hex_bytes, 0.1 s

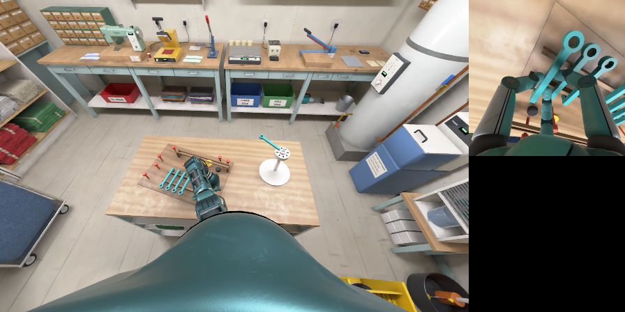R -124 843 362, -1 100 2, -94 -2 34, 22, tips 0 -14 152, 19 11 153, -19 11 153. Base. Head 3 55. Camera 1697, 0 82 58, 100 0 0

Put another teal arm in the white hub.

7927BE79074272A8A2F48800800800800800800800800800800800800800800
